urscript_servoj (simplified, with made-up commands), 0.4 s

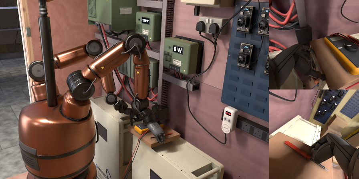R joints 21 35 -32 135 42 -40 40, 250 -513 51, 34 -18 -93, -48 -88 -1, 0, tips 17 37 67, 14 44 106, 5 36 62, -8 34 56. L joints -35 76 11 108 3 -43 29, 325 -308 42, -21 -70 -69, -97 25 4, 60, tips 4 10 101, 13 -88 104, 5 -37 63, -9 -34 56. Torso joints 75. Camera -716 -1110 754, 72 59 -36, 64 -77 2
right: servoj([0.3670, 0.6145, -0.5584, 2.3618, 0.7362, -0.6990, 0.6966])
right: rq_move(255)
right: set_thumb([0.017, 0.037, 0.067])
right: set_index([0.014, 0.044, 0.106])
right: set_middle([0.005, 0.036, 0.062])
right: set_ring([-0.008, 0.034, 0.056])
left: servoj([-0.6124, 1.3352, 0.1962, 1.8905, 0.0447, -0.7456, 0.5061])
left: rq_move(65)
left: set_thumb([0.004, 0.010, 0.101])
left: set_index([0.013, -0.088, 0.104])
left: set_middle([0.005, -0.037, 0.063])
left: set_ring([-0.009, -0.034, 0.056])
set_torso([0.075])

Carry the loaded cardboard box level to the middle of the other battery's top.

right: servoj([0.4740, 0.6264, -0.5893, 2.2162, 0.6524, -0.5712, 0.6599])
right: set_index([0.021, 0.013, 0.087])
left: servoj([-0.7527, 1.4318, 0.2202, 1.6625, 0.1725, -0.6413, 0.4696])
left: rq_move(113)
left: set_thumb([0.016, 0.006, 0.103])
left: set_index([0.022, -0.080, 0.107])
left: set_middle([0.005, -0.036, 0.063])
left: set_ring([-0.009, -0.033, 0.056])
